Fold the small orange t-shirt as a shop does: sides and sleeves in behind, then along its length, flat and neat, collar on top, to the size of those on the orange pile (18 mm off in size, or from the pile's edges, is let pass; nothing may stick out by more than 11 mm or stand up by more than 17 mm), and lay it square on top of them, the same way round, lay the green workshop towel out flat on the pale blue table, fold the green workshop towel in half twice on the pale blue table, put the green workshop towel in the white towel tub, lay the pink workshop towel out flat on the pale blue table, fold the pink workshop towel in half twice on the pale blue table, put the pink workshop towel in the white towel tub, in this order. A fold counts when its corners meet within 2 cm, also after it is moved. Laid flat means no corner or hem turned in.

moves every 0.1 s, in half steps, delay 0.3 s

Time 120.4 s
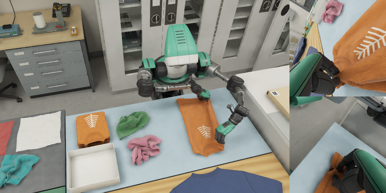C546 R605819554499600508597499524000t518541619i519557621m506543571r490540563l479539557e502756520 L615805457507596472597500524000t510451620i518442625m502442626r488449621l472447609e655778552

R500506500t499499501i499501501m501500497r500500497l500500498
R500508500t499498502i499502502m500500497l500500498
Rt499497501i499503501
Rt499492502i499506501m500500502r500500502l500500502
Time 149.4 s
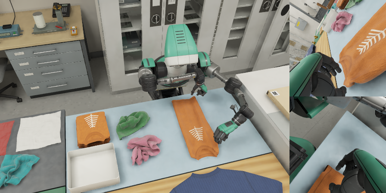C546 R590799550465594501590534526020t515522625i515571625m506544574r490540566l479539560e504749523 L612797455493595470597513520034t515478624i521429625m504428625r488428621l473426609e652778549

R494480479505502483500 L506484521504496488500
R494488485504502488500 L504488516503498490500
R497492492 L502492510
hold
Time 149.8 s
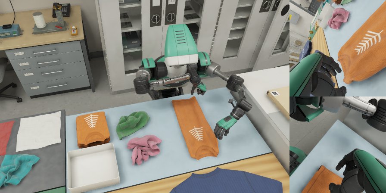C546 R589795546480598505595518526020t515522625i515571625m506544574r490540566l479539560e494753521 L614793459505596471597502523034t515478624i521429625m504428625r488428621l473426609e654774551

R500500500500500500500
hold
R500500500 L500500500
B499498500
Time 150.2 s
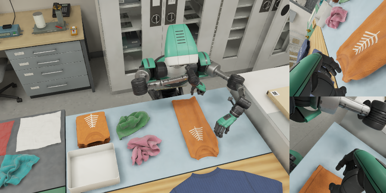C546 R589794545483598506595515526020t515522625i515571625m506544574r490540566l479539560e492754521 L614792460507596472597500524034t515478624i521429625m504428625r488428621l473426609e655774552

B495490500
B488479500
B481467500
B476458499
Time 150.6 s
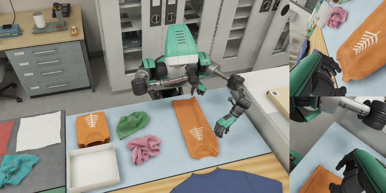C546 R588794545483598506595515526020t515522625i515571625m506544574r490540566l479539560e491754522 L613792460507596472597500524034t515478624i521429625m504428625r488428621l473426609e653774552

B473451499
B472450499
B474452500
B477458500
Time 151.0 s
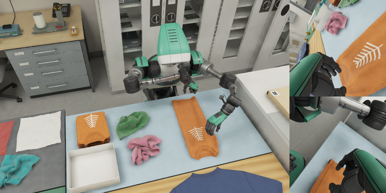C546 R570794551483598506595515526020t515522625i515571625m506544574r490540566l479539560e474754527 L596792466507596472597500523034t515478624i521429625m504428625r488428621l473426609e636774557

B481466500
B487477500
B494489500
hold
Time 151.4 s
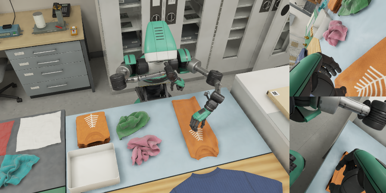C546 R551794557483598506596515525020t515522625i515571625m506544574r490540566l479539560e455754533 L576792472507596472597500523034t515478624i521429625m504428625r488428621l473426609e617774564

hold
hold
hold
hold
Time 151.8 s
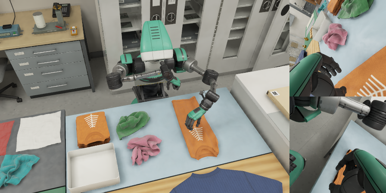C546 R549794557483598506596515526020t515522625i515571625m506544574r490540566l479539560e452754534 L574792473507596472597500523034t515478624i521429625m504428625r488428621l473426609e615774565

hold
hold
R500498500 L500498500
R499486503e507522491 L499484503e490506497
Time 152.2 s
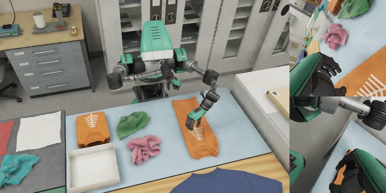C546 R548794558483598506596515525020t515522625i515571625m506544574r490540566l479539560e452754534 L574792473507596472597500523034t515478624i521429625m504428625r488428621l473426609e614774565

R500468504497500499500e517538487 L498462505497500499500e477502496
R500450504e523538492 L498444505e464486496
R500442504e524524502 L500436504e456470497
R499446503e522514509 L500446504e456464497
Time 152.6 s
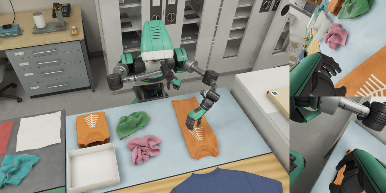C546 R548791558483598505596515525020t515522625i515571625m506544574r490540566l479539560e453758533 L574789473507596471597500523034t515478624i521429625m504428625r488428621l473426609e613774564

R499452498e520504514 L500456500e460460500
R500458496e519502516 L501464497e460458502
R501472497501500502500e515506518 L499476496502500499500e461462504
R501488497e516518515 L499494496e467478502
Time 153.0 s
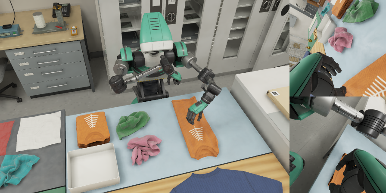C546 R548780558484599505596515525020t515522625i515571625m506544574r490540566l479539560e457761534 L574777474507595471597500524034t515478624i521429625m504428625r488428621l473426609e604767564

Re512522508 L499506498502500499500e480496499
R499504498502500499500
hold
R500496500500500500500
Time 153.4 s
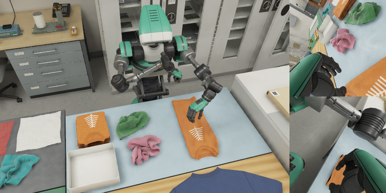C546 R548776558483598505596515525020t515522625i515571625m506544574r490540566l479539560e460763537 L574774474507596472597500524034t515478624i521429625m504428625r488428621l473426609e598762564

hold
Lt502499500i500498500
Lt523492499i500485501m500491503r500497501
Lt545470489i502461495m500473504r499484503l497493500
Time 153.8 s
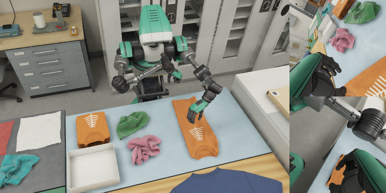C546 R548776558483598506596515525020t515522625i515571625m506544574r490540566l479539560e461764537 L574775473507596472597500523034t515478624i521429625m504428625r488428621l473426609e598763564

Lt548450473i504444481m500440492r497456496l493479496
Lt526439459i505449473m501438481r496442483l490464487
Lt496446459m501458479r497454479l491463479
Lt485468475m501483487l496478485
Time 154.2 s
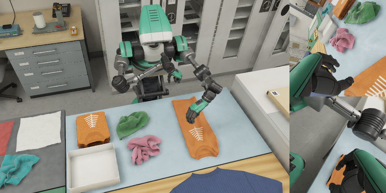C546 R548776558483598506596515525020t515522625i515571625m506544574r490540566l479539560e461764537 L574775473507596472597500524043t561450614i523388620m503395629r486406624l469416609e598763564

Lt490489492i500495495m500490490r499491491l499491492
Lt493497500m500493493r499493493l499495494
L502500499
R499498498500504500500 L506502500499494503500
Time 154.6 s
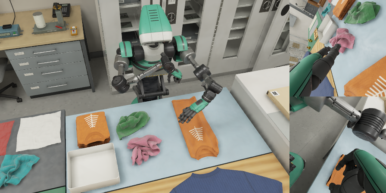C546 R548776558483598506596515525020t515522625i515571625m506544574r490540566l479539560e461764537 L574774473507596472597500524028t559398574i527358598m504351606r483360603l461381589e598763564

R499496496499508498500t500499500 L510506498500490504500t499499499r500499499
R498496494499510498500 L516512498498484507500i500500499r500499498
R497494492499512498500i499501500 L519516495499480509500
R495494487499516498500i500501500 L524518495499474509500i500501500
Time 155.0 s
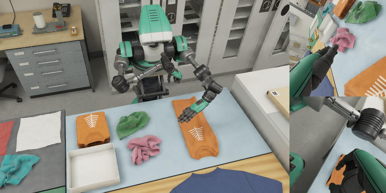C546 R548776557483598506596515523020t515522625i515571625m506544574r490540566l479539560e460764537 L575775473507596472596501527030t555397575i527356597m504347602r482354597l460377585e599764564

R494494485497518497500i500501500 L526518495497472510500r500499498
R494496483497518497500t500499500i500501500 L524522495497472510500
R494496483499518496500 L524522495498474511500i500499500
R494496479499518496500 L524522495498474511500
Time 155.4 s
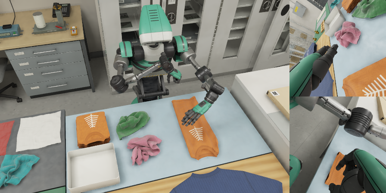C546 R548775555486599507598513513021t515522624i515572625m506544574r490540566l479539560e457763537 L579779472505596472590507542029t555396574i526357597m504347602r483357600l460377585e603770567

R492496479499518496500t501499500i500501500 L524522495497472510500r500497497
R492496477497518499500 L522524496499472509500
R492496477497518499500t500499500 L520524497499474509500r500497496
R491498476499518496500 L520524497498474511500
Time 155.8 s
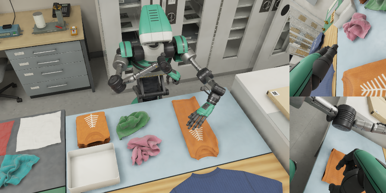C546 R547775551489599507599511500023t515521624i515573625m506544574r490540566l479539560e454763537 L584783471503596471580515558030t555396574i527356597m504347602r483357600l460377585e607776571

R490498474499518496500t500499500i500501500 L521524499497472510500r500500499
R490498474499518496500 L519526499497472510500r500501501
R492498473497518499500t500499500 L516526498497472510500
R490498472497520499500 L516526498498474511500
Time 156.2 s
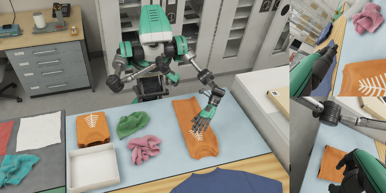C546 R545774546492599507599509488024t515520624i515574625m506544574r490540566l479539560e450763538 L588788470502596471566521572030t555396574i527356597m504347602r483354597l460377585e610782575

R490498472499518496500t500499500i500501500 L515526499500474511500
R490498472499518496500 L515526501499472509500
R489500470499518496500t500499500 L513526501497472510500
R491500469497520499500t500499500 L514526503497474510500
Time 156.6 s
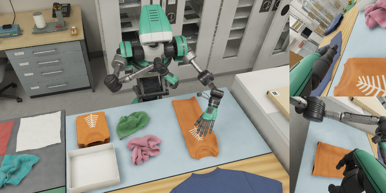C546 R543774540495600507597507475025t515519624i515575626m506544574r490540566l479539560e447763538 L591794470500595470550526583030t555396574i527356597m504347602r483355598l460377585e611788579

R491500469497522499500t500498500i500501500e484492502 L512528504497476510500
R489500466496526500500e482488502 L512530504494478507500
R487502464496528500500i500502500 L510530503491480505500
R486502462496528500500t500499500 L510528503491480505500
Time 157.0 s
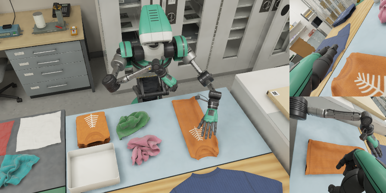C546 R541774534497600506592505462027t515518624i515576626m506544574r490540566l479539560e444762539 L594799470500595468532530590030t555396574i527356597m504347602r483355598l460377585e612793583

R485504461496528500500t500498500 L508530505492480507500
R486506456496530500500 L510534505491480505500
R485508454496530500500t500498500i499502500 L508534504491482505500
R483508453496530500500 L507534502491482505500
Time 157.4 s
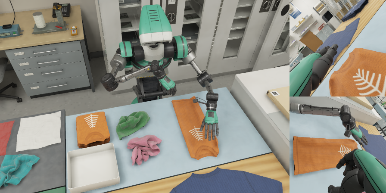C546 R539775526499600504583503445029t515516624i515577625m506544574r490540566l479539560e441761539 L596805470500593463517536592030t555396574i527356597m504347602r483355598l460377585e612799588

R483508453496528500500i500502500 L507532502492482507500
R484508457497526499500 L505530502493482505500
R488508462497522499500 L503526503495484504500
R491506469498518501500 L503520501495488504500
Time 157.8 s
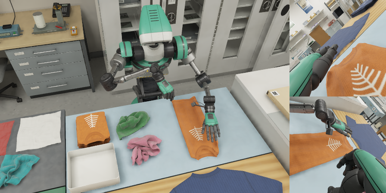C546 R536776517500600502570501429032t515515624i515579626m506544574r490540566l479539560e440761540 L598812471501591458503542591030t555396574i527356597m504347602r483355598l460377585e611805592

R493504481498512501500 L503514501496492501500
R497500492
hold
R500498500
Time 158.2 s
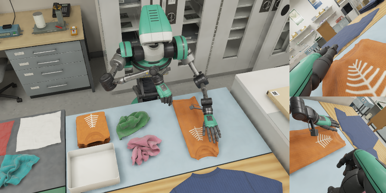C546 R534778510500600501560500420032t515515624i515580626m506544574r490540566l479539560e440761540 L599816471503589455494545589030t555396574i527356597m504347602r483355598l460377585e608809595

hold
Le507496502
Le525480504
Le546462504
Le556448503
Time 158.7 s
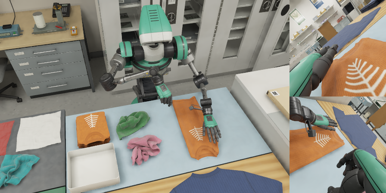C546 R533778510500600500560500420032t515515624i515580626m506544574r490540566l479539560e440761540 L599817471503589455494545589030t555396574i527356597m504347602r483355598l460377585e608809595

L503500501e554444501
Le549440501
Le542438499
Le537440497
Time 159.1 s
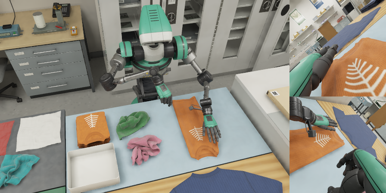C546 R533778510500600500560500420032t515515624i515580626m506544574r490540566l479539560e440761540 L599817471503589455494545589030t555396574i527356597m504347602r483355598l460377585e618800595

L503498501e532442495
Le528442494
Le521442494
L500496500e516444492
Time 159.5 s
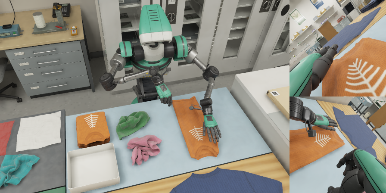C546 R533778510500600500560500420032t515515624i515580626m506544574r490540566l479539560e440761540 L599817471503589455494545589030t555396574i527356597m504347602r483355598l460377585e625788595

Le514446491
L501498502500498500500e511446490
L500498500e507446489
Le503446490
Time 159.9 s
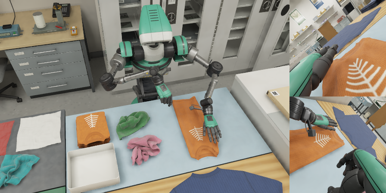C546 R533778510500600500560500420032t515515624i515580626m506544574r490540566l479539560e440761540 L599817471503589455494545589030t555396574i527356597m504347602r483355598l460377585e629777593

Le500448489
Le498448488
Le495450487
L500498500
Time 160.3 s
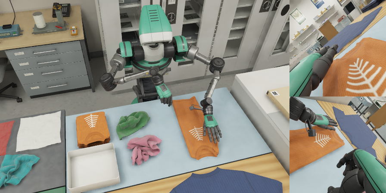C546 R533778510500600500560500420032t515515624i515580626m506544574r490540566l479539560e440761540 L599816471503589455494545589030t555396574i527356597m504347602r483355598l460377585e630766591

hold
L501500502501500502500
Le499494498
hold
